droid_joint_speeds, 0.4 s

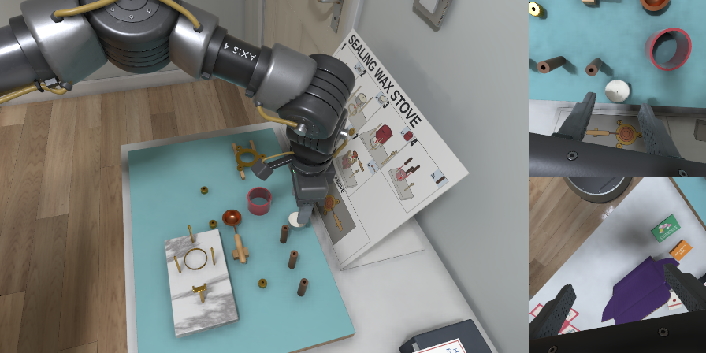R joints 148 12 -128 111 -48 45 -152, 451 -125 362, 0 0 -100, 36 93 0, 110. L joints 101 30 -127 60 -66 23 123, 639 396 95, 0 0 -100, 0 100 0, 54. Torso joints 719. Base. Camera 512 15 663, 9 62 -78, 100 -9 4

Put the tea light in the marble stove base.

[0.00, 0.00, 0.00, 0.00, 0.00, 0.00, 0.00, 0.00, -0.12, -0.02, 0.01, -0.07, 0.08, -0.04, -0.01, 0.51, 0.000, 0.000, 0.000, 0.000]
